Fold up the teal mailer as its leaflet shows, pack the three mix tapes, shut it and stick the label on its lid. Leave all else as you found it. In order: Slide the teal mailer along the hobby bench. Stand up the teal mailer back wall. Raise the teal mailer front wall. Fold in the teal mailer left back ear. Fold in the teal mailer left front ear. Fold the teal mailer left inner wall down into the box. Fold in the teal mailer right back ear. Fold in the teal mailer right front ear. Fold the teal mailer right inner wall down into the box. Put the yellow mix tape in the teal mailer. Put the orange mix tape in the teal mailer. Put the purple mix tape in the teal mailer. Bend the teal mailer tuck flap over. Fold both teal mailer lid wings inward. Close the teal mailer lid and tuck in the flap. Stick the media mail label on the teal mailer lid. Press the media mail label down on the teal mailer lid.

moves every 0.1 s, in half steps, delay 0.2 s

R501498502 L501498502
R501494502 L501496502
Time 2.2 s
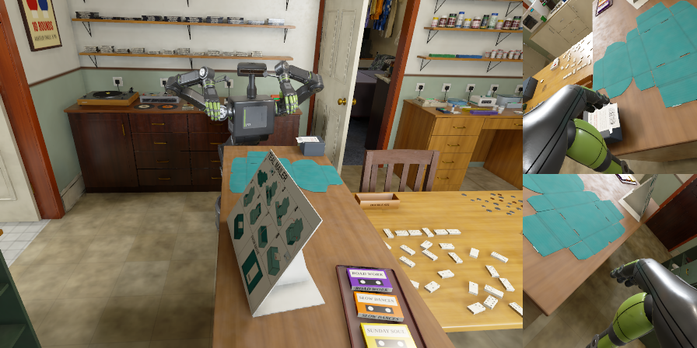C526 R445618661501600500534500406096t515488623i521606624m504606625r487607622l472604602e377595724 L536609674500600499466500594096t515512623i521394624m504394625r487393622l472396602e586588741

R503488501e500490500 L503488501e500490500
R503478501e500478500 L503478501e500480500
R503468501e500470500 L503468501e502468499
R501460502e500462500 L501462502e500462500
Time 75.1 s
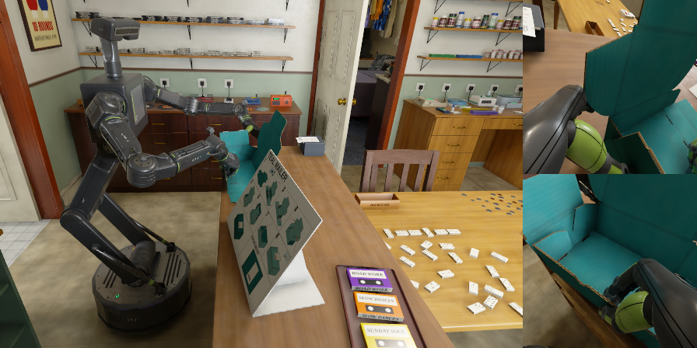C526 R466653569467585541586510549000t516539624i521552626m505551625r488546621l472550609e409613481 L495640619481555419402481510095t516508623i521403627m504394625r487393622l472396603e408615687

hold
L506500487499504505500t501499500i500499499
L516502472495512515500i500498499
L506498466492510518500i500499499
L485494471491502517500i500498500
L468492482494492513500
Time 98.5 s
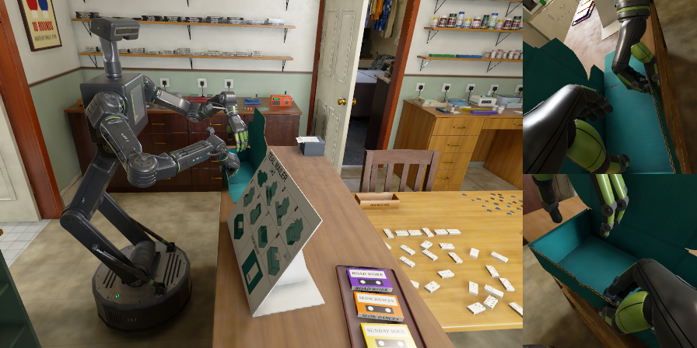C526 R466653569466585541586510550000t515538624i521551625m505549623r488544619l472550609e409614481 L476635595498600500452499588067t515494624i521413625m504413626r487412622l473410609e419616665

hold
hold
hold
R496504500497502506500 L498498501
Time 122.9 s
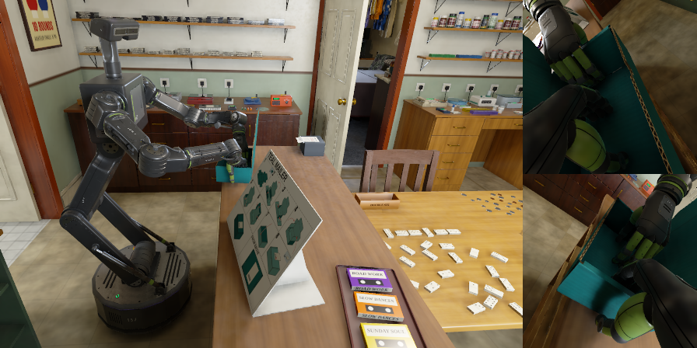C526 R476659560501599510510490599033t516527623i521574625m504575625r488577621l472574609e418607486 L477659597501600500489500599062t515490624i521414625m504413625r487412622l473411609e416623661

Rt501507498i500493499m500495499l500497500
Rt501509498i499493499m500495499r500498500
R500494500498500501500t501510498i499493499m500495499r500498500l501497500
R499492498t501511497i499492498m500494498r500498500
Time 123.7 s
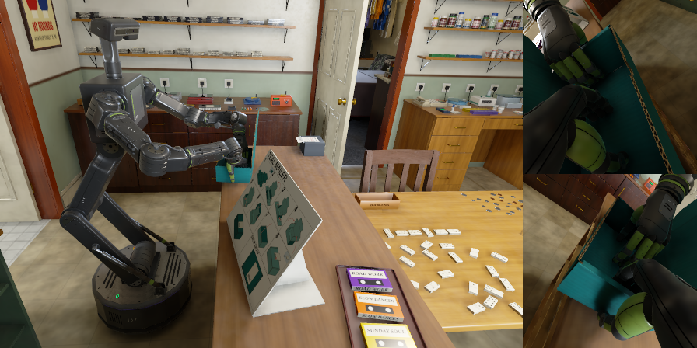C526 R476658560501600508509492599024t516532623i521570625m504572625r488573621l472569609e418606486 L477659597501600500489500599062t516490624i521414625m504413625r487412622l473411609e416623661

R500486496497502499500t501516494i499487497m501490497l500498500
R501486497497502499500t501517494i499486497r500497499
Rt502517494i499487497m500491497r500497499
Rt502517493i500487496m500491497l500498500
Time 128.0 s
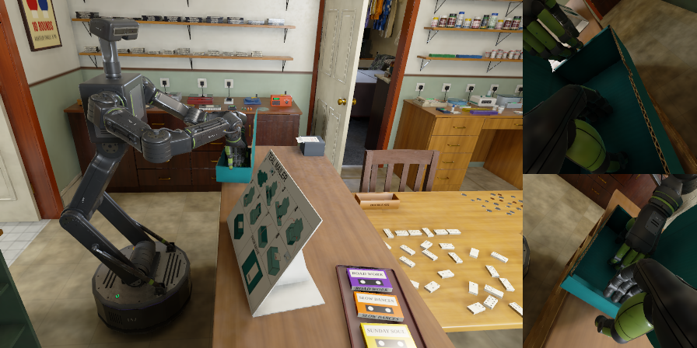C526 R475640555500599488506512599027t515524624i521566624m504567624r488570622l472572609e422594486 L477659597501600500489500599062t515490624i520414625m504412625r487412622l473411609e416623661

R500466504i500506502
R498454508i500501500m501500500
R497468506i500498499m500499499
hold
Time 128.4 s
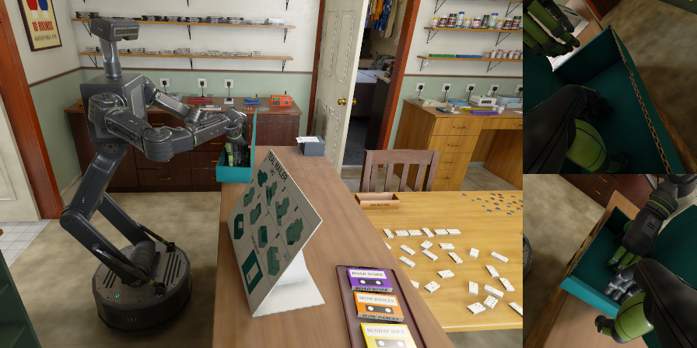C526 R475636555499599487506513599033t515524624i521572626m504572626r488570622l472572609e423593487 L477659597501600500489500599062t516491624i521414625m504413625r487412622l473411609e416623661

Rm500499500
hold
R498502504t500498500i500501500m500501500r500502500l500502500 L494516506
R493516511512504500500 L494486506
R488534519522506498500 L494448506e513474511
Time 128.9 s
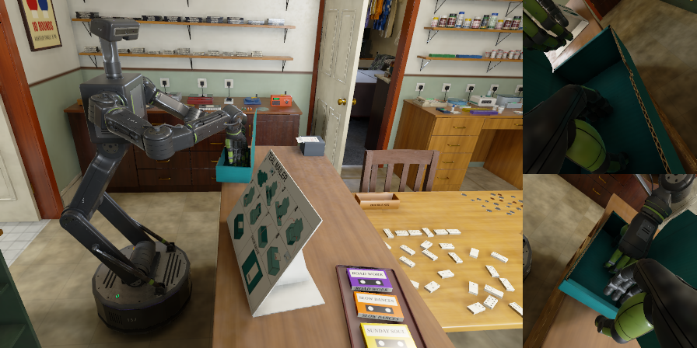C526 R475634556499599487506513599032t515524624i521570625m504570625r488570622l472572609e423592487 L477659597501600500489500599062t515490624i521414625m504412625r487412622l473411609e416623661

R488546514520506498500 L497414502t500503500i500499500
R491550508512502497500t500501500i500499500 L496404500t500502500
R493554504e494524501 L495406499
R497554502t500505500i500495500m500495500r500495500l500494500e499518505 L491412505t500502500i500498500m500498500r500498500l500498499
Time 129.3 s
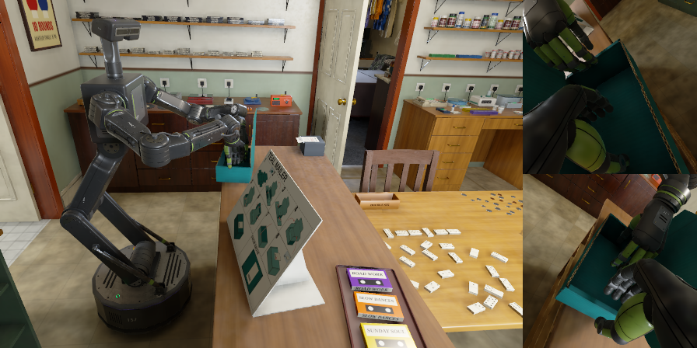C526 R473642559500600499510501600034t515522624i521571625m504571625r488572622l472574609e420597484 L477647597500600501489499599066t515494624i521413625m504412625r487412622l473411609e418619663

R499534503i500495500 L467434531496494500500
Rt500504500i500495500m500495500r500495500 L439458562490486499500t500502500i500498500m500498500r500498500l500497499
Rt500503500i500495500m500495500r500495500l500495500 L420472577486482499500t500502500
Rt500503500i500495500m500495500r500495500 L418474578487482498500i500499500
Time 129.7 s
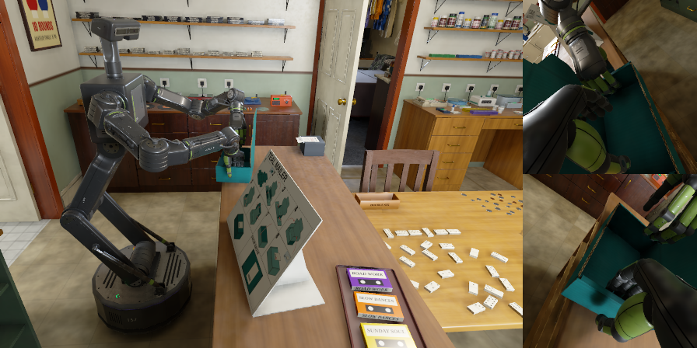C526 R473651559500600500510500600024t515527624i521566625m504567625r488567622l472568609e419601484 L471631603501600497484503599070t515496624i521411625m504410625r487410622l473411609e417615672

Rt500503500i500495500m500495500r500495500l500496500 L429482584489482497500
Rt500504500i500494500m500495500r500495500l500496500 L443492592492482498500
Rt500504500i500494500m500495500r500495500l500496500 L450498597493482500500
Rt500504500i500494500m500495500r500495500l500496500 L452500600493482500500
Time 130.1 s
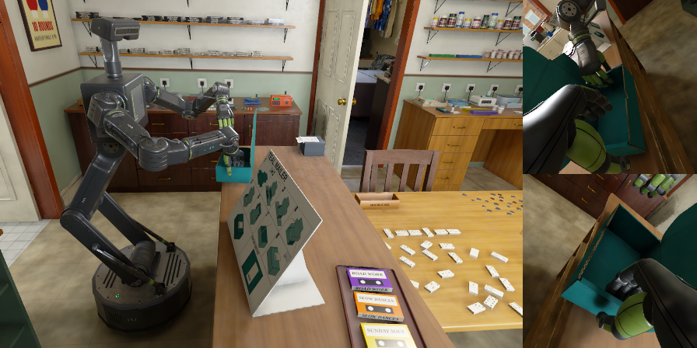C526 R473651559501600500510500600015t515530624i521559626m504560625r488561622l472563609e419601484 L456627621505599489471512595072t515497625i521410625m504410625r487409622l473408608e401620691

Rt500504500i500494500m500495500r500495500l500496500 L452502600494482497500
Rt500499500i500498500m500495500r500494500l500496500 L452500600494482497500
Rt500503499i500497499m500500499r500493500l500492500 L452500600495484499500
Rt501510497i500496498m500500499r500498499 L453502597495484499500
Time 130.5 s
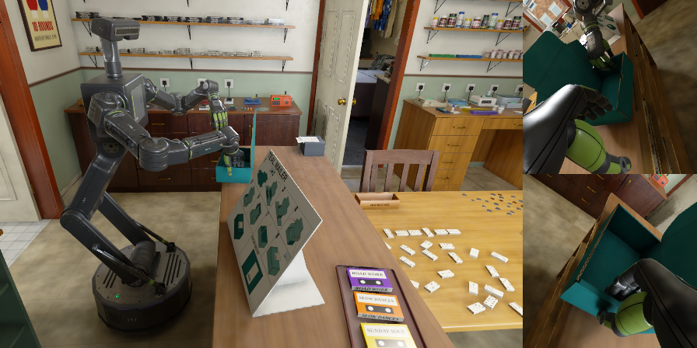C526 R473651559500600500510500600008t515532625i521554626m504556626r488556622l472558609e419601484 L447627640508599485460517590072t515497625i521410625m504410625r487409622l473408608e385620704

Rt501517495i499493497m500498498r500498499 L456502591495482499500e391468539
Rt501517495r500497499l501500500 L458500587495484499500e401472526
Ri499491497m500497499r500498499l501499500 L457500585495484499500e412488508
Rr501497499 L458500587495484499500
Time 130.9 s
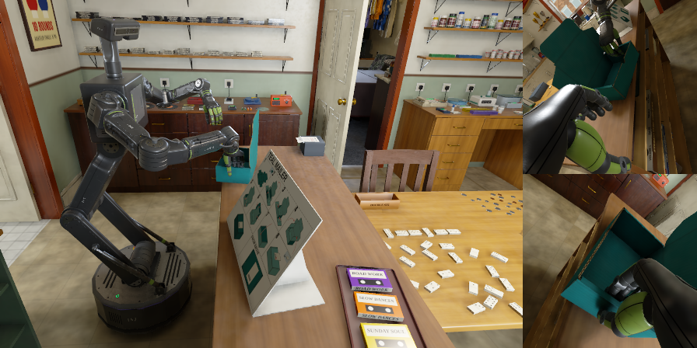C526 R473651559501600500509500600005t515534624i521554626m504554625r487553622l472553609e419601484 L437627663513597481449522583072t515497625i521410625m504410625r487409622l473408608e355612717

R506498499500504500500l500499500 L466502569496488498500
R518500499500508500500 L483502533
R528498500500510500500 L495500508501498502500
R531498501500510500500
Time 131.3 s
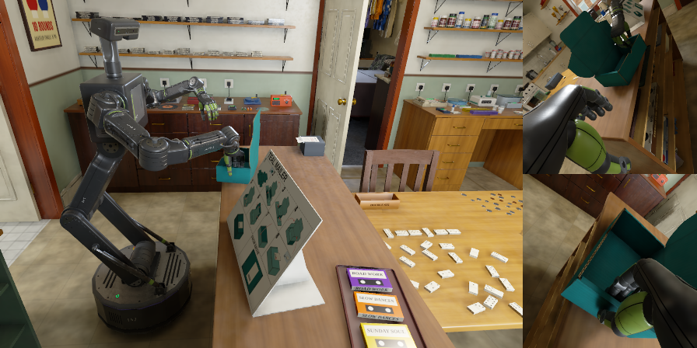C526 R475651559500600500512500599005t516534624i521553626m504554625r488553622l472552609e419601485 L431627677516596479442526577072t515497624i521410625m504410625r487409622l473408608e343615715

R530500499500510500500
R527500498500510500500
R527498498500510500500
R528500500501510497500
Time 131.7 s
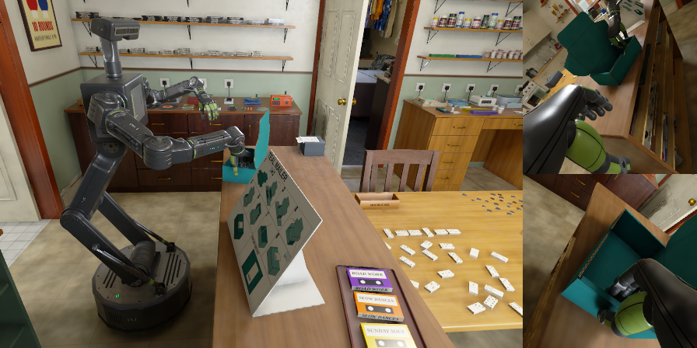C526 R481651560500600500519500598005t516534624i521553626m504554625r488553622l472552609e422601488 L431627677515597480442525577072t515497624i521410625m504410625r487409622l473408608e343615715

R522500501501508497500t500508498i500496499m500499500r500499499
R509500499500504500500t500499500i500499500m500499500r500500501
Rt500498500i500502500m500502500r500502500l500502500
R498500497t500496500i500504500m500505500r500504500l500504500
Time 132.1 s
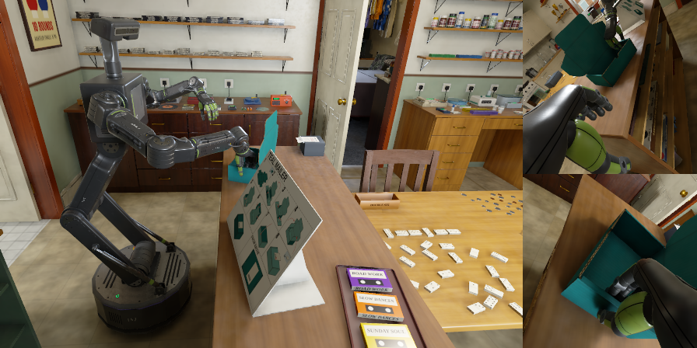C526 R486651560500600500525500597006t516533625i521554626m504554625r488553622l472552609e423601491 L431628677515597480442525577072t515497624i521410625m504410625r487409622l473408608e343615715

Rt500491500i500513500m500511500r501511499l500515500
Rt500488499i500517498m500515500r500515500l500517500
Rt500494500i500513499r500510499l500512500
Ri500506500r499508500l500508500
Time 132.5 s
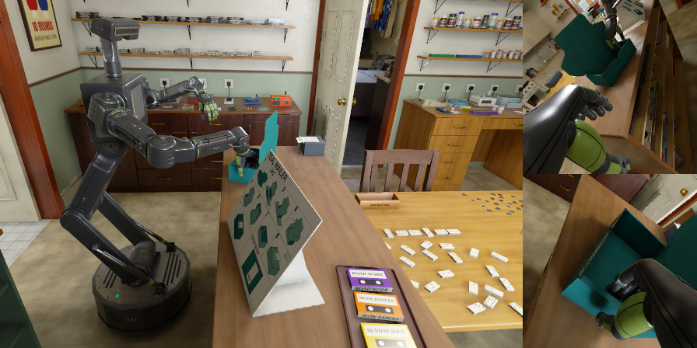C526 R486651560500600500525500597026t516524624i521565626m504565625r488564622l472565610e423601491 L431628677515597480442525577072t515497624i521410625m504410625r487409622l473408608e343615715

hold
Rr500503500
Ri500499500
Rt499500500
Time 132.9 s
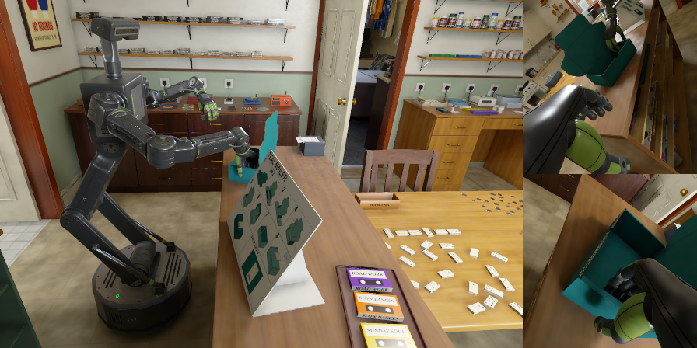C526 R486651560500600500525500597034t516522625i521572626m504571625r487571622l472573610e423601491 L431628677515597480442525577072t515497624i521410625m504410625r487409622l473408608e343615715

R499478498i500500499l500501500
R499446498
R496422498500502500500t500499500i500502500m500502501r500502500l500502500e504464491
R491418493500504500500e502460487
R473432479501510502500t500494500i500506501m500506501r500506500l500506500
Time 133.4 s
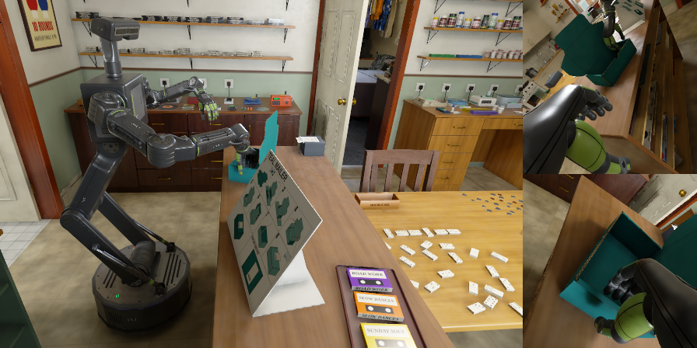C526 R486644560500600500525500597034t515522625i521571625m504571625r488572622l472574610e424597489 L431628677515597480442525577072t515497624i521410625m504410625r487409622l473408608e343615715

R447454457502522503500i500505500m500505500
R429470439503532505500t500490500i500509500m500509500r500509500l501507500
R425474435504534507500t500493500r500506500l500506500
R428476433504530507500t500491500i500508500m500508500r500508500l500508500
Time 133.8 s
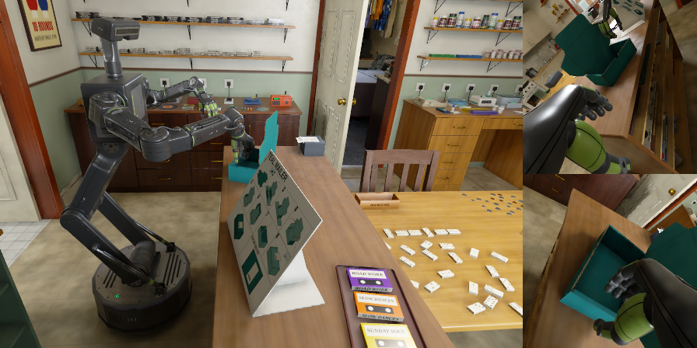C526 R478631554499600500536500593045t515517625i521577626m504577626r488578622l472580610e415591478 L431628677515597480442525577072t515497624i521410625m504410625r487409622l473408608e343615715

R438478430503524505500l500504500
R450482423505516504500t500493500i500507500m500507500r500507500l500506499
R463486413505506501500
R471488403504498500500t500494500i500506500m500506500r500506500l500507497
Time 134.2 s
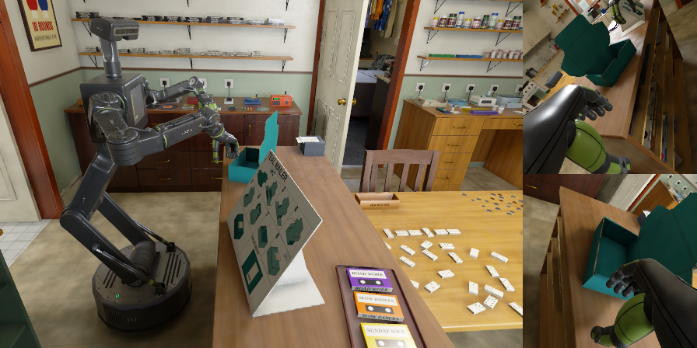C526 R465627541496600504553499585062t515508625i521585626m504585626r488586622l472589609e402589467 L431627677515597480442525577072t515497624i521410625m504410625r487409622l473408608e343615715

R474490401504496500500
R473490402504498500500t500494500i500505500m500506500r500506500l499507497
R473490402504498500500i500504500r500504500
R479490424
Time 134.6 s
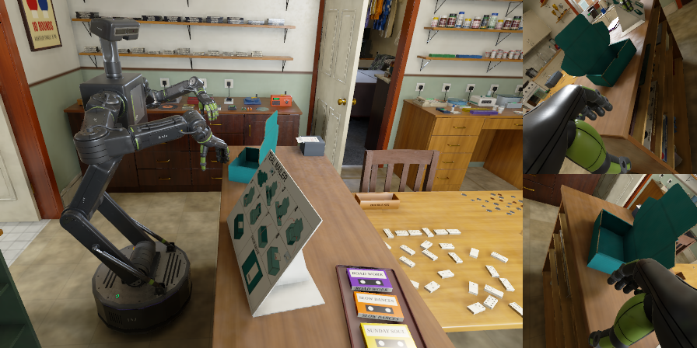C526 R457624519496600508555495584076t515501625i521593626m503592626r488593622l473591609e381583458 L431627677515597480442525577072t515497624i521410625m504410625r487409622l473408608e344615715

R489494465
hold
hold
hold
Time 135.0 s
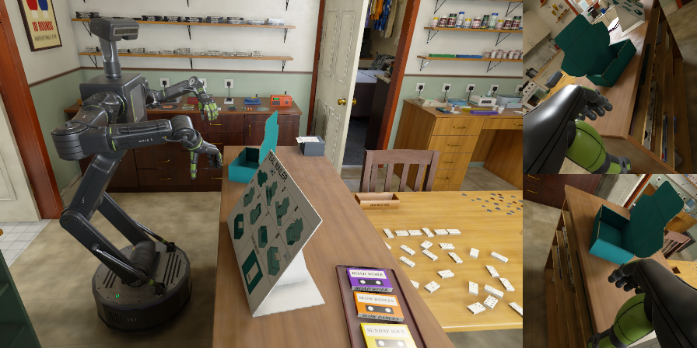C526 R454623506497599510554494584084t515497625i521596626m503596626r488596622l473594607e374581456 L431627677515597480442525577072t515497624i521410625m504410625r487409622l473408608e344615715

Rt500499499i500502499m501500499
Rt501491498i500511496m501506498r500503499
Rt500480494i500523490m500517494r500512496l499507497
Rt500472487i500525487m500527488r500519493l499516491
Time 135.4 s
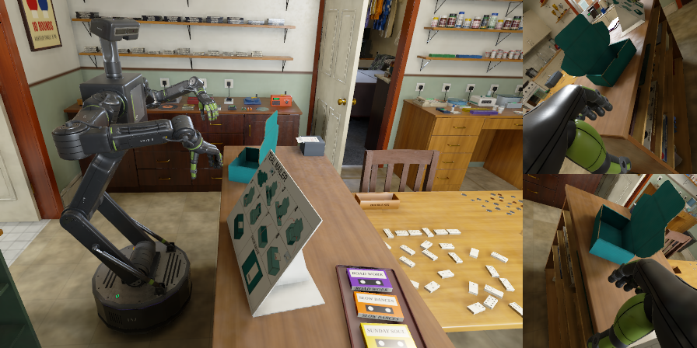C526 R454623507496599509554494584084t515497624i521596625m504596626r488596622l473594607e375581456 L431627677515597480442525577072t515497624i521410625m504410625r487409622l473408608e344615715

Rt500476485i500522486m500526486r500528485l498523484
Rt499486488m500517489r500521488l498521483
Rt500494493i500506495m500508494r500513491
Rr500506496
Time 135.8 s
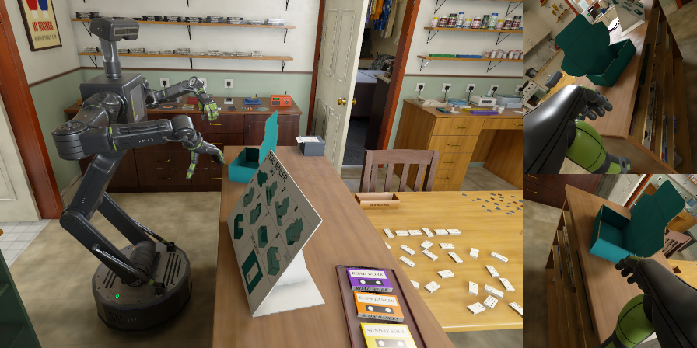C526 R454623507496599509554494584096t515467611i521626610m504625612r487622611l472611597e375581456 L431627677515597480442525577072t515497624i521410625m504410625r487409622l473408608e344615715

Rl499504496
Rr500501499l499504496 B500499500
Rl499504495 B501495500
R499498498l499504496 B502489501
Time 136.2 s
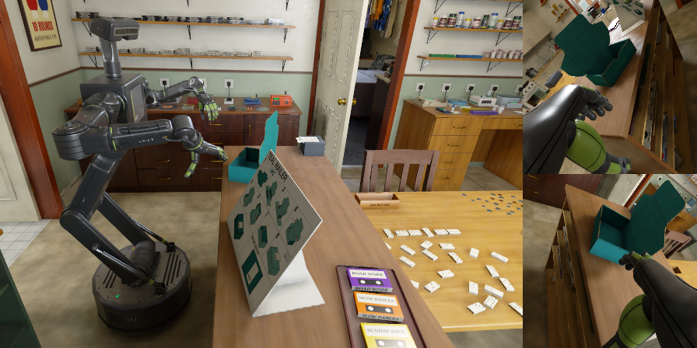C526 R454623507496599509554494584096t515464607i521629607m504630608r487631605l470621588e375581456 L431627677515597480442525577072t515497624i521410625m504410625r487409622l473408608e344615715

B502484501
B503479502
B504473502
B505468502
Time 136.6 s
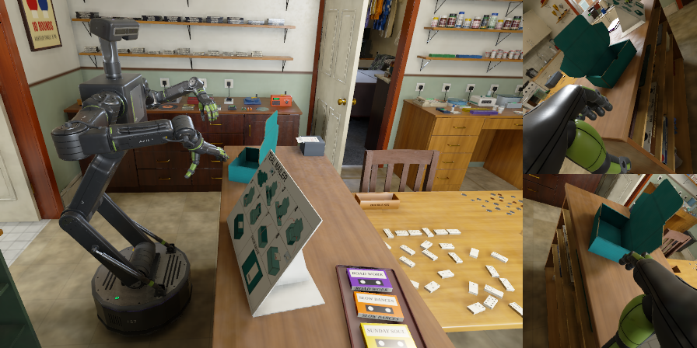C526 R455623502496600509554494584096t515464607i521629607m504630608r487631604l469625584e377581450 L432628673515597480442525577072t515497624i521410625m504410625r487409622l473408608e345615709

B505463502
B506459502
B506455503
B507451503
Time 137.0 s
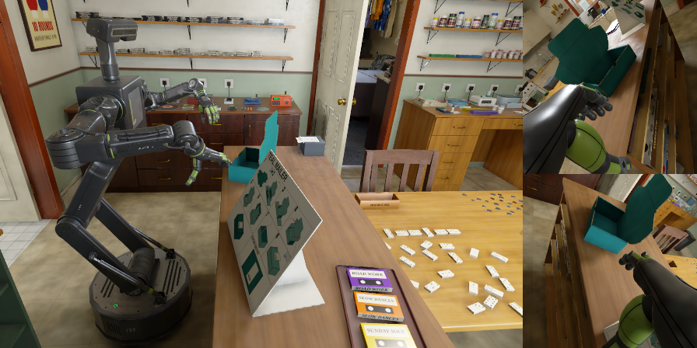C526 R459623489496600509553494584096t515464607i521629607m504630608r487631604l469625583e381581435 L435628659515597480441525577072t515497624i521410625m504410625r487409622l473408608e348615693

B508447504
B508444504
B508441504
B509439503
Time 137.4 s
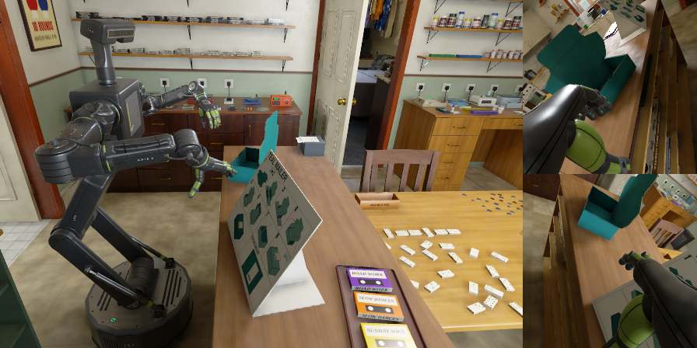C526 R465623468496600509552494585096t515464607i521629607m504630608r487631604l469625583e388581413 L439627638516597480440525576072t515497624i521410625m504410625r487409622l473408608e352615671

B509437504
B509435504
B510434504
B510433504
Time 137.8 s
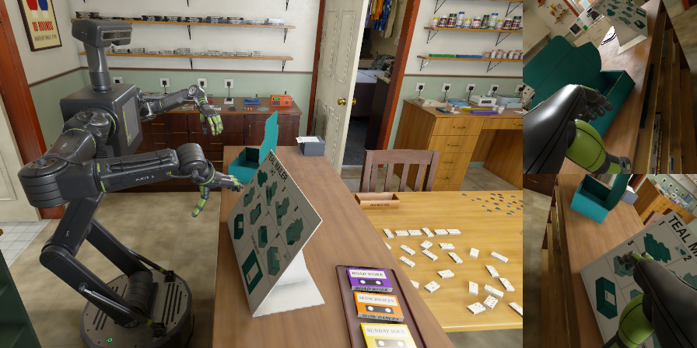C526 R472623446496599509552494585096t515464607i521629607m504630608r487631604l469625583e394581394 L444627616516597480440525576072t515497624i521410625m504410625r487409622l473408608e356615651

B510432505
B510433505
B510434504
B510435504
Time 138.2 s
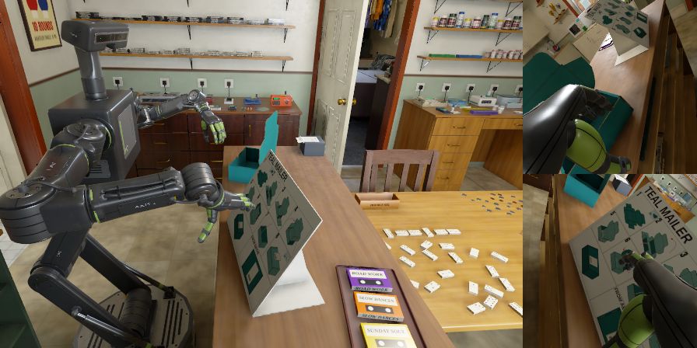C526 R482623416496599509550494586096t515464607i521629607m504630608r487631604l469625583e406581359 L451627585516597481438525575072t515497624i521410625m504410625r487409622l473408608e363615616

B509436504
B509438504
B509440504
B508443504
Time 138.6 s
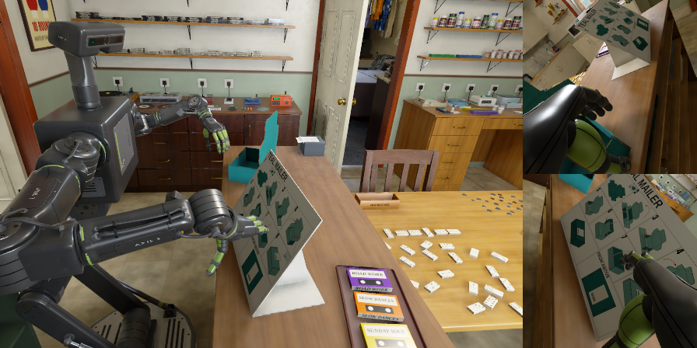C526 R490623390496599509549494587096t515464607i521629607m504630608r487631604l469625583e415581332 L458627559516597481438525574072t515497624i521410625m504410625r487409622l473408608e369615589

B507446503
B507450503
B507454503
B506458503
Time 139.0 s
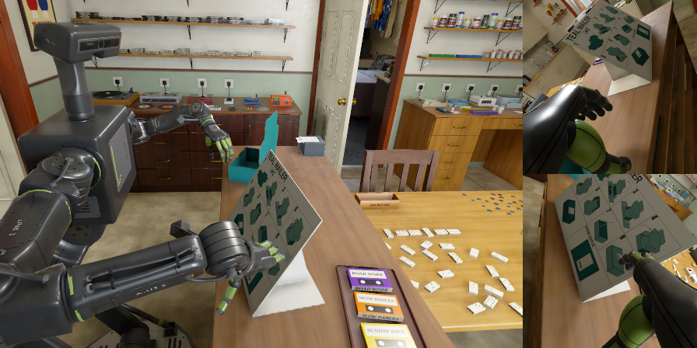C526 R498623367496599509548494587096t515464607i521629607m504630608r487631604l469625583e423581310 L464627536516597481437525573072t515497624i521410625m504410625r487409622l473408608e375615566

B505462502
B505467502
B504472502
B503477502
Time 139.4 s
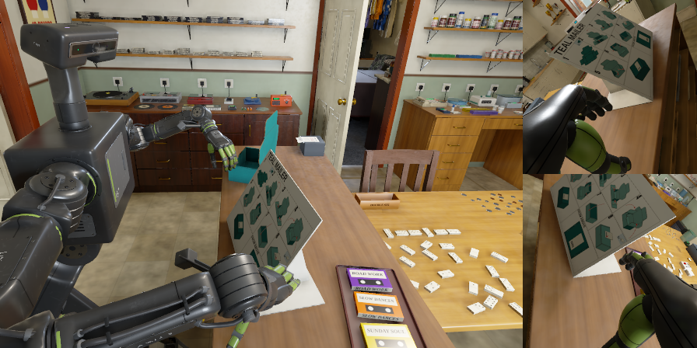C526 R504623351495599509548494588096t515464607i521629607m504630608r487631604l469625583e429581294 L469627519517597481436525573072t515497624i521410625m504410625r487409622l473408608e379615549

B503482501
B502488500
B501494500
hold
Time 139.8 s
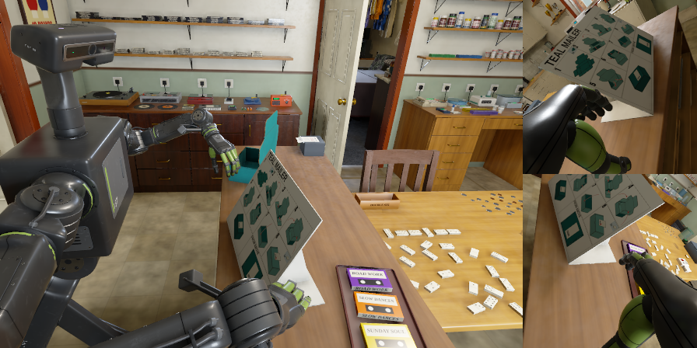C526 R507623342495599509547494588096t515464607i521629607m504630608r487631604l469625583e432581286 L471627511517597481436525573072t515497624i521410625m504410625r487409622l473408608e381615541

hold
hold
hold
hold
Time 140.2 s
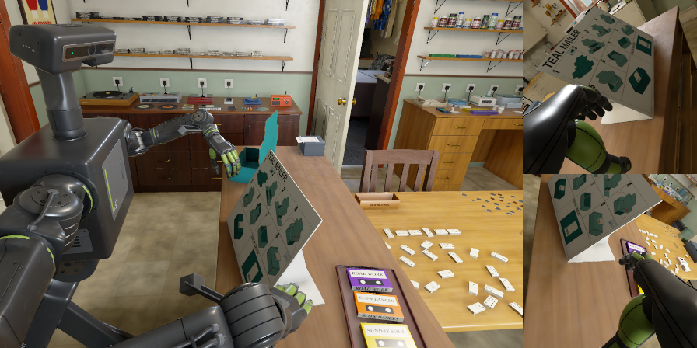C526 R507623342496599509547494588096t515464607i521629607m504630608r487631604l469625583e432581286 L471628510517597481436525572072t515497624i521410625m504410625r487409622l473408608e381615541

R540510513500516500500t500501501r500498502l501498502
R580522529498530501500t500503502i500498501m500499500r500496504l501497504
R597528538497536499500t500503503i500496504m500496504r500496504l501497504
R598528537497536499500t500501501i500499501m500499501r500496504l501497504
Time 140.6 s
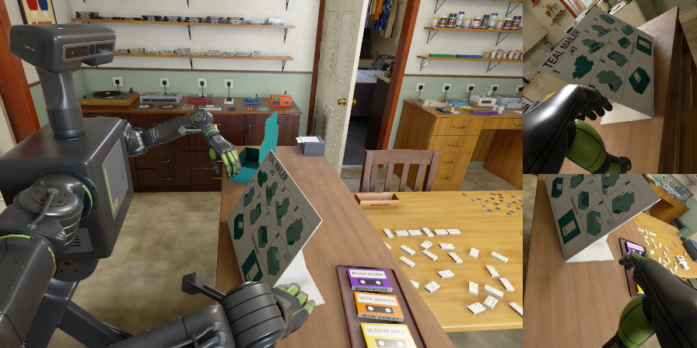C526 R513624344496599509554494584096t515464607i521629607m504630608r487630606l470624585e439584288 L471627510517597481436525572072t515497624i521410625m504410625r487409622l473408608e381615541

R598526537497536499500t500504503i500498501m500499501r500497502
R597526535497538499500t500503503i500495504m500495504r500495504l501496504
R596526536497538499500t500503503i500496503m500495504e573518552
R596526536496538498500t500503503i500497503m500495504r500495504l501496504e571514558
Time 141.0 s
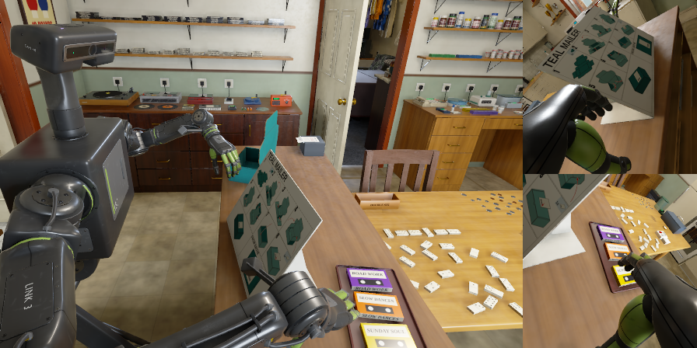C526 R534631351496600508574497567096t515468610i521626609m504628610r487625610l471620589e455590297 L471628510517597481436525572072t515497624i521410625m504410625r487409622l473408608e381615541

R597524535496536498500t500503502i500496503m500495504e571512565
R596526536497536499500t500503502i500496503m500495504r500496503l500496504
R596526536496538498500i500496504m500495504r500497502
R593526536496538498500t500502501i500496503m500495503r500497502l500497502
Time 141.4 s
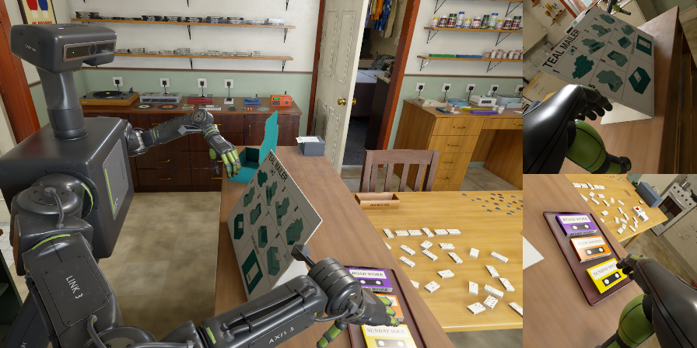C526 R555637359497600507589499545096t515472614i521621614m504621616r487619614l472616593e471593310 L471628510517597481436525572072t515497624i521410625m504410625r487409622l473408608e381615541

R577528536496538498500t500503502i500495503
R558530535497538499500t500504503
R536530534499536498500t500504503i500499500
R521528532500534496500t500504501i500498501m500498501
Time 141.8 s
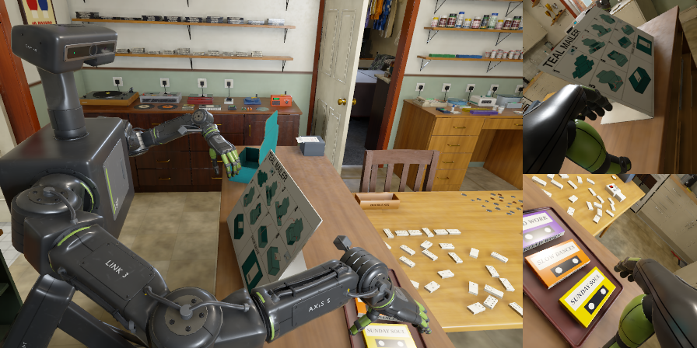C526 R574644366498600506598501518096t515476616i521616618m504615620r488616617l472612596e482595328 L471628510517597481436525572072t515497624i521410625m504410625r487409622l473408608e381615541

R508518518498522497500t500499499i500500501m500500501
R501506506499508498500t500501500i500502499m500501500
Rt500505502i500499500m500499500
Rt502501500i500499500m500500499l500500501
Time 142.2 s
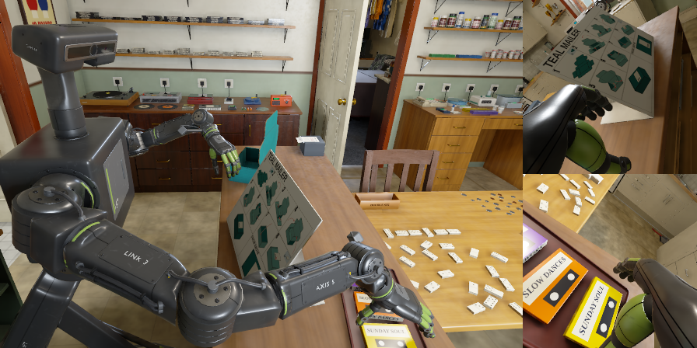C526 R578650372500600505600500499096t515479618i521614619m504614621r488616617l472612596e485597335 L471628510517597481436525572072t515497624i521410625m504410625r487409622l473408608e381615541

Rt500499500i500500501
Rm500501500
R498498497
R497498495
